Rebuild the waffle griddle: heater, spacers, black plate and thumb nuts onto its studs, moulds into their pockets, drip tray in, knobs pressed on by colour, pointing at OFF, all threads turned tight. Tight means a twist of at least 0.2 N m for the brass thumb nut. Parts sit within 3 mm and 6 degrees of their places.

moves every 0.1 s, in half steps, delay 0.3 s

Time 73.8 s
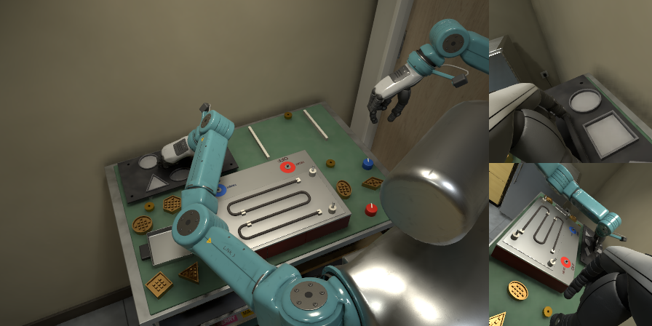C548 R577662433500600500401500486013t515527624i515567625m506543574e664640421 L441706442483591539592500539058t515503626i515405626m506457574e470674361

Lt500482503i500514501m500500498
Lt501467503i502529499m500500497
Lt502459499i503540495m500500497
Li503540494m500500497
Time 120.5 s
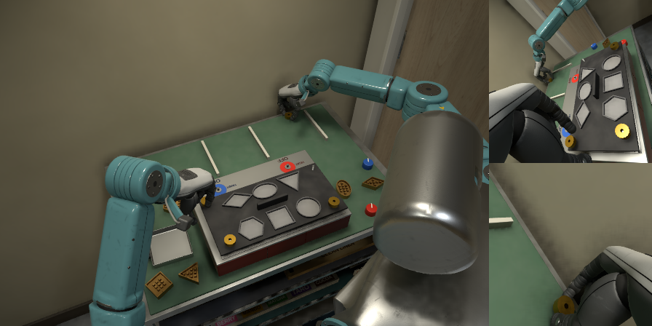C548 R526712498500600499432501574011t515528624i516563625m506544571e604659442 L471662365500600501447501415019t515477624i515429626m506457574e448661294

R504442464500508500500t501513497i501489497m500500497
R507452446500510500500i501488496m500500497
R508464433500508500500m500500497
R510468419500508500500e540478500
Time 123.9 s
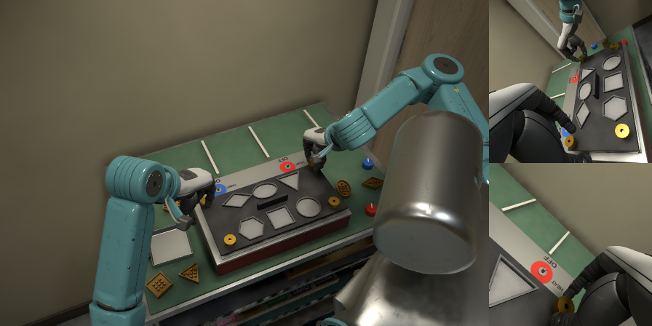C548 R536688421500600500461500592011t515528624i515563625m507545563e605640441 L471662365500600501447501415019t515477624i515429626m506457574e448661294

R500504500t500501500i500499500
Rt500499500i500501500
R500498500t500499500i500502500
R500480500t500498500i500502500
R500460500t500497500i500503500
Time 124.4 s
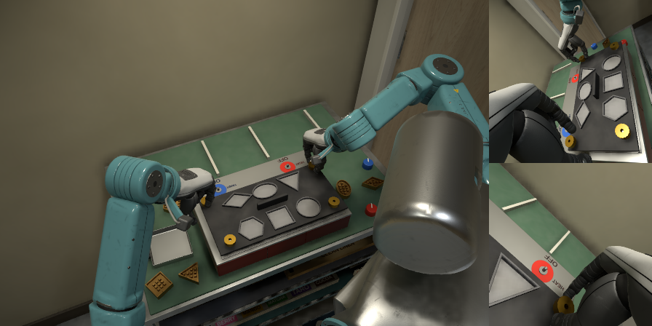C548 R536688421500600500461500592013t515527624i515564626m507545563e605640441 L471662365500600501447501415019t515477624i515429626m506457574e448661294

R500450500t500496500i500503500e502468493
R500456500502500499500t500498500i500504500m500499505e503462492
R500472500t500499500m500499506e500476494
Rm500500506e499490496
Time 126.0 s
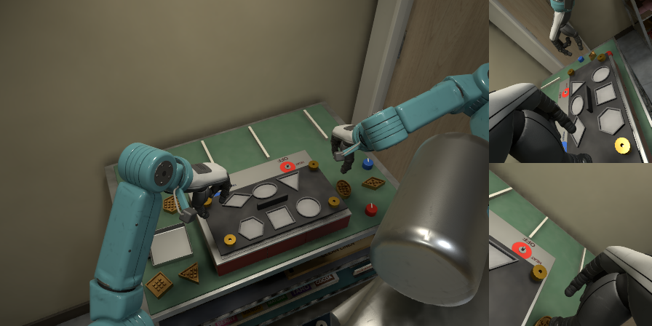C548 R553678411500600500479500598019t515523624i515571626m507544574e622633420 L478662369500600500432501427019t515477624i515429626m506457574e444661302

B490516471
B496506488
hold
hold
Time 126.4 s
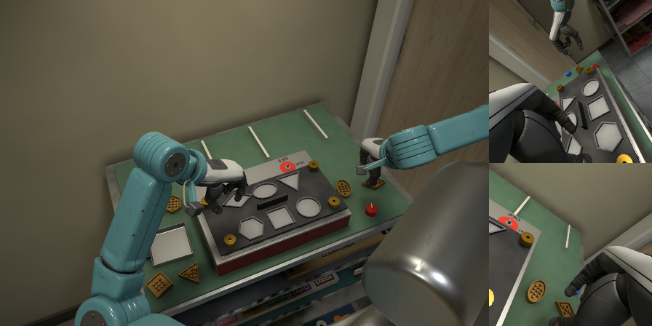C548 R565678400500600500494500600019t515523624i515571626m507544574e636633397 L485662370500600501421501438019t515477624i515429626m506457574e440661310

Lt500501500i500498500m500500501 B500501499
Lt500509502i501490502m499499512
Lt500521502i502478502m498487534
Lt500530500i505474500m499457548
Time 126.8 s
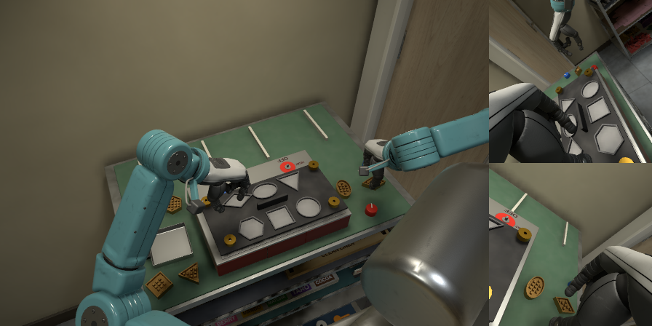C548 R566678400500600500495500600019t515523624i515571626m507544574e638633394 L486662371500600500421501439019t515477624i515429626m506457574e440661312

Lt500527497i504478497m500445539
Li507486496m502450518
Lm502471503
Lm501487499
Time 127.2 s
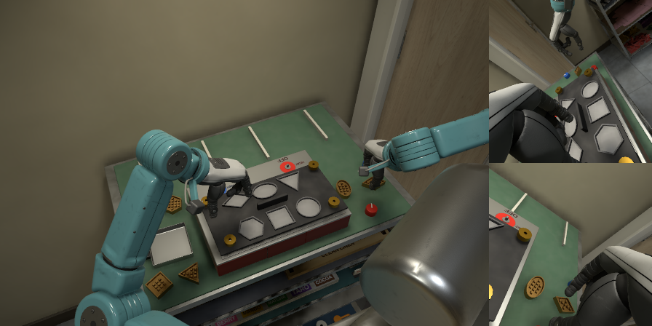C548 R566678400500600500495500600019t515523624i515571626m507544574e638633393 L485662371500600501421501439053t515495626i517409628m505446607e440661312

hold
hold
Rt500498500i500503500m499500501
Rt500491501i501512501m499501513
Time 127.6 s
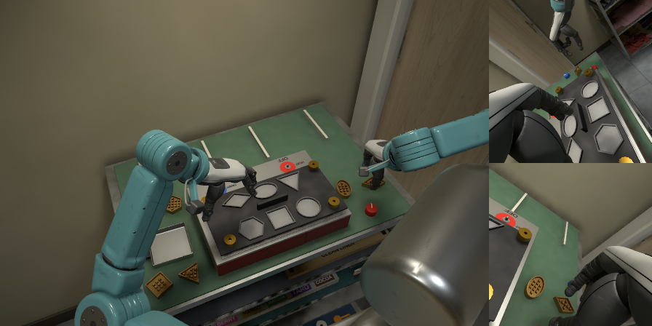C548 R566678400500600500495500600019t515523624i515571626m507544574e638633393 L485662371500600501421501439096t515512623i524399626m506394626e440661312

Rt500478502i502523501m498514535
Rt500470499i505528499m498545547
Rt500473497i507523498m498555537
Ri507514497m502544518
Rm502526502
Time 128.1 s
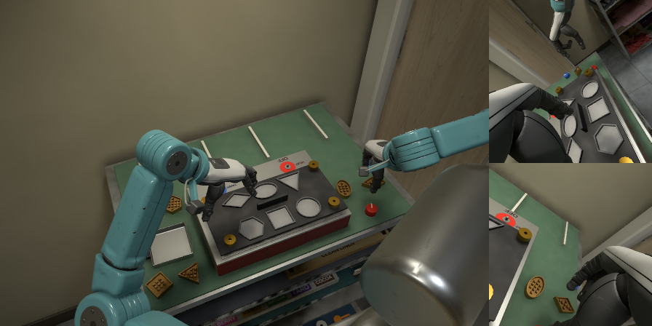C548 R566678400500600500495500600043t515509626i516587627m505548598e638633393 L485662371500600501421501439096t515512623i524399626m506393625e440661312

Rm502513500
hold
hold
R500494500500494500500t500505501i500497501m500499500 L499506498500494500500t500495501i500498499m500501500
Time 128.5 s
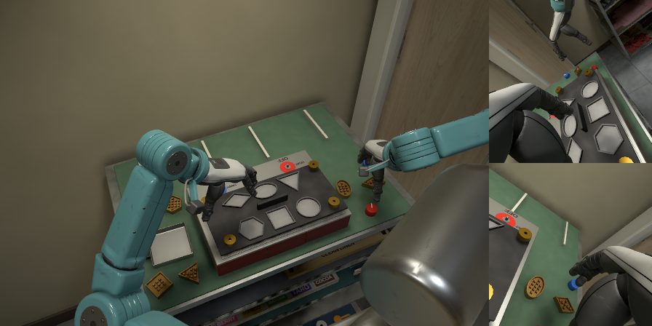C548 R566678400500600500496500600096t515488623i524605624m506601625e638633393 L485662371500600501421501439096t515512623i524399626m506393625e440661312

R496488501500486500500t500512502i500488502m500493500 L499514496500486500500t500489501i500504499m500507500
R491482505500478500500t500517501i500483501m500488499 L498522494500474500500t500484501i500509499m500512500
R485482510500472500500t500514501m500489500 L499528492500468500500t500486500i500508499m500512500
R473486519500468500500t500511500i500489500m500488500 L499530492500464500500t500488500i500509499m500512500
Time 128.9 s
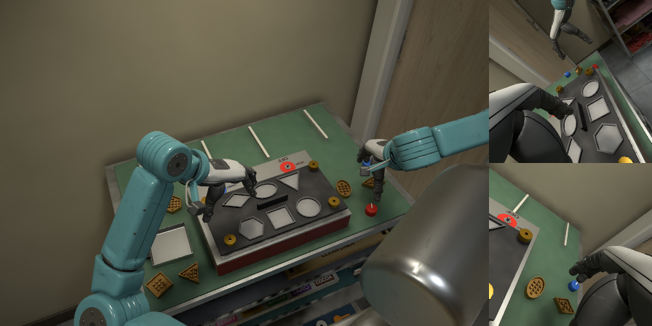C548 R566677400500600500493500600096t515490623i524605624m506606626e638633393 L485663370500600501422501437096t515510624i524400626m506394625e439661311

R465492526500466500500t500511500i500489500m500488500 L497532493500462500500t500487500i500511500m500512500
R456500532500466500500t500513500i500487500m500488500 L497534493500462500500t500485500i500513500m500512500
R453504533501466502500t500512500i500488500m500488500 L499534492500462500500t500487500i500513500m500512500
R453508533501466502500t500510500i500495500m500488500 L497532493500462500500i500512500m500512500
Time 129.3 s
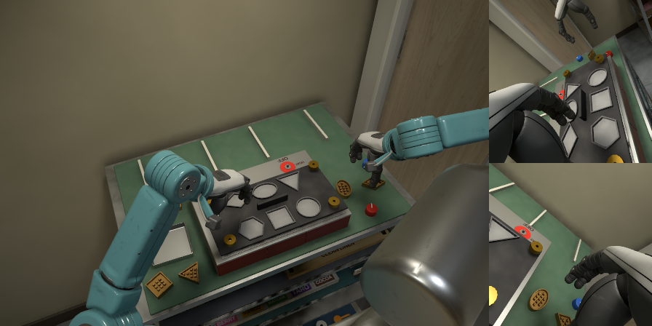C548 R561674403500600500472500596067t515507625i524587625m506591625e640633393 L485668369500600501440500420068t515493624i524410625m506409625e437664305

R455508532501466502500t500502500i500495500m500489500 L496532491499462498500t500499500i500505500m500511500
R455508532500466500500t500502500m500495500e481510507 L496534491499462498500t500499500i500504500m500505500
R453508533500466500500i500498500m501500500e475508507 L499534492500462500500t500501500i500501500m500500499
R453512533500466500500t501506499i500497500m500499500e473510508 L500532494500466500500t500495499i500503499m500501499
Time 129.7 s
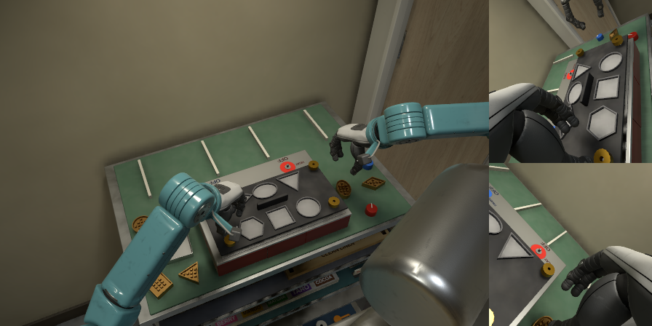C548 R552675410500600500449500586040t515520625i524574625m506576625e638636394 L484675367500600501464500407039t515479624i524426625m506424625e435666300

R455516532501466502500t500501500i500499500m500499500 L500534494500472500500t500501500i500499500m500501500
R461520528501466502500t501505499i500497499m500496499 L499538496500482500500t500496499i500502500m500503500
R472524521501466502500t500499500i500501500m500499500 L499538498498486501500t500500501i500500501m500500501
R483530513500468500500i500501500 L500526500498454501500t500497500i500501500m500501500
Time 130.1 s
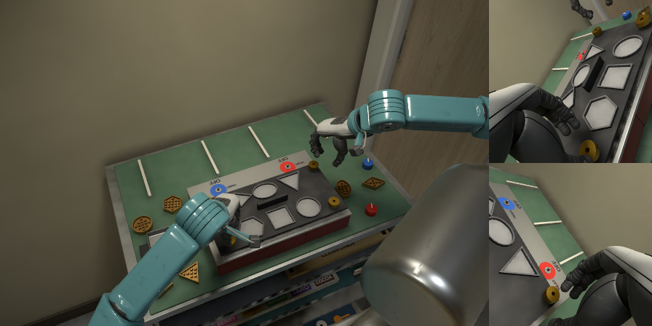C548 R543677416500600500431500573036t515521625i524572625m506573625e632638396 L484681366500600500487500401036t515479624i524428625m506426625e435668296

R491534505500474500500 L500510500500414500500t500492499i500503499m500503499e520496563
R498534501500486500500 L503498501502404499500t500501500i501500500m500501500e521470578
R500530500 L503496501500414500500i500499500e520446574
R500524500501492502500 L503498501500420500500t500505501e516408565
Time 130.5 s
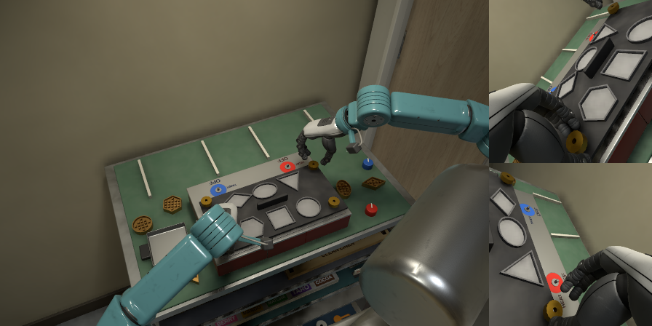C548 R536683420500600500414500552033t515523624i524571625m506571625e629643397 L484689365500600499517499401032t515476624i523429625m506428625e436671297

R500514500500468500500 L500500500500418500500e521374556
R503506501500442500500 L498500501500412500500m500499500e530366551
R500498500500424500500 L497500499500404500500e548378552
R500502500500414500500 L497500499500394500500e560396552
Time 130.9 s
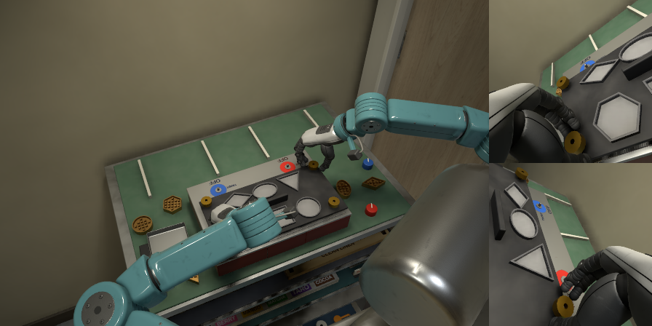C548 R536689420500600500410500544034t515523624i524571625m506571625e629647397 L484689365500600500572500430033t515477624i524429625m506429625e440660312

R500500500502406499500 L498498501500412500500e551430538
R500500500503404501500 L500498500500454500500
R497500499500404500500 L500500500500488500500
R498500501500404500500
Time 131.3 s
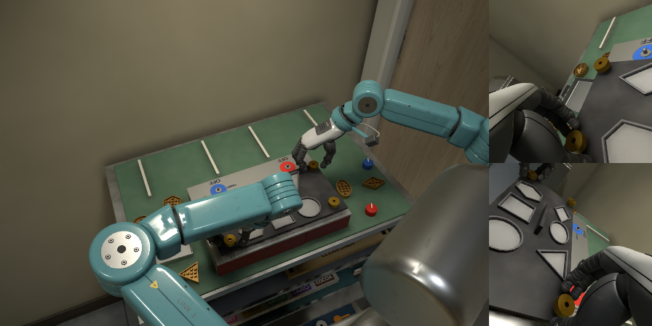C548 R536689421500600499401500490034t515523624i524571625m506571625e626651398 L484689365500600500600500493034t515478625i524429625m506429625e449634323

R500500500502424499500 L500500500
R500500500502462499500
hold
R503500501
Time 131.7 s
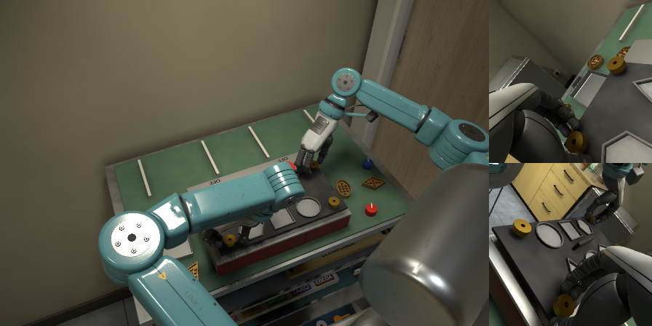C548 R536689420499600499429499429034t515523624i524571625m506571625e607653398 L484689365500600500600500505034t515478625i524429625m506428625e452631325

hold
R500500500500500500500
hold
hold
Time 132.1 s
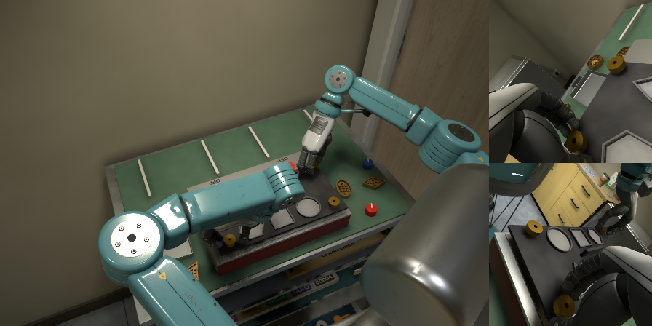C548 R536689420500600500436500423034t515523624i524571625m506571625e601651397 L484689365500600500600500505034t515478625i524429625m506428625e452631325

R501500502t500505500i500495500m500495500 Lt500494500i500504500m500505500e504488499
Rt500510500i500490500 L498502501i500510500m500510500
Ri500493500m500495500 L498500501500502500500t500494499m500507500e502482495
R500500500500510500500t500504500i500495500m500495500 L500500500500510500500t500495500i500504500m500505500e502478493
R500500500502546499500t500498500i499500500m500495500 L500500500500546500500t500499500i500499500m500501500e499452468
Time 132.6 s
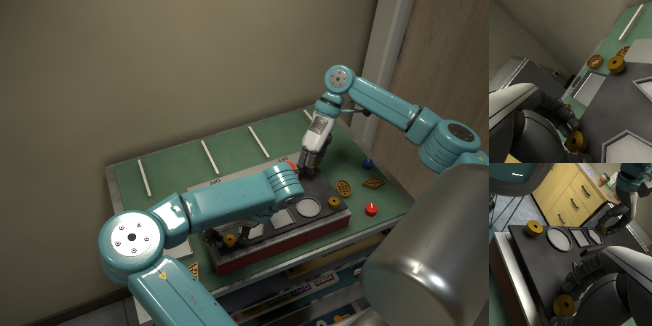C548 R536689421500600500437500423030t515524624i524569625m506569625e601651397 L484689365500600500600500505030t515476625i524430625m506431625e452630325

R500502500502584499500t500504498i499497499m500499499 L500500500500584500500t501492498i500502499m500504498e479454444
R502500499500606500500t501513496i499493498m500497498e614502508 L499498498500604500500t501484495i499507498m500507497e455480423
R501500502498612501500t502520494i499490497m500493496 L499500498500610500500t501479493i499510497m500510496
R498498501499608503500t502520494i499489497m500491496 L500498500500606500500
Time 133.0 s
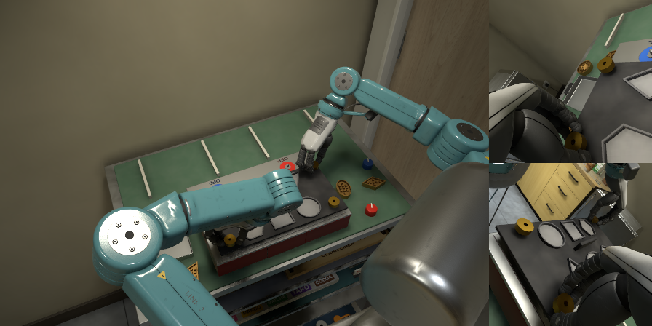C548 R536689421501600501421501438022t515528625i524564626m506564626e606652397 L484689365500600500598500482022t516473625i524436625m506436626e452624322

R498498501501600504500i498489497 L500498500500602500500
R498498501501598502500 L498498501500598500500t500481494i498510497m499510496
R498498501499598503500m499492497 L498498501502598499500
R499498503499598503500t503519494e477486502 L500498500500596500500
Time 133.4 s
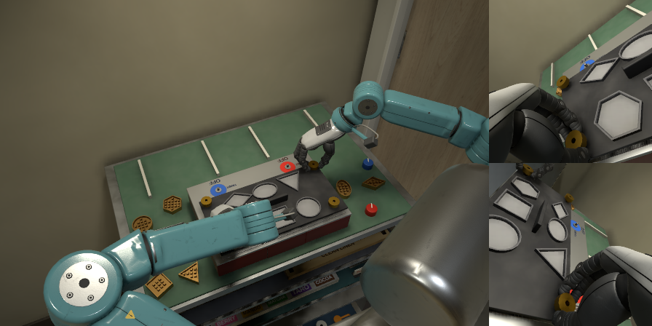C548 R536689421501600500401501511017t515531624i525563625m507564624e626651398 L484689365500600499558500419017t516470624i524437625m507437625e442625305

R499498503501594502500 L500498500500594500500
R499498503500592500500 L498500501499592498500
R501498502500590500500 L498498501499588498500
R501498502500588500500e426476498 L499498503500586500500
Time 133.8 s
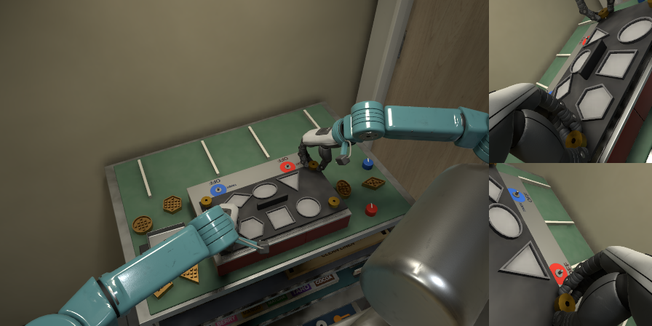C548 R536689420500600500431501572017t515530624i524562625m506563624e627646398 L484689365499600500492500400017t516470624i524437625m506438625e433634288

R501498502502592499500 L501500502501590502500e500530532
R501500502499600498500e405476487 L500500500500600500500
R500500500499608498500e401460476 L500500500500610500500t498481494
R500500500500612500500e400444463 L500498500500614500500
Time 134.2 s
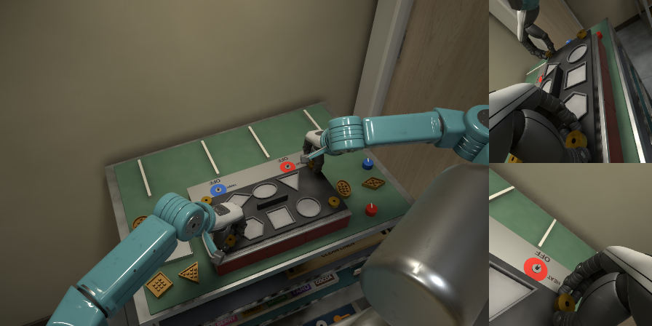C548 R536689420500600500488500599017t515530624i524562625m506563624e615643398 L484689365500600500434500425017t517470624i524437625m506438625e432638285

R501498502502598499500e410452460 L500498500500602500500
R501498502502558499500 L501498502498560501500
L503498501499522503500
hold
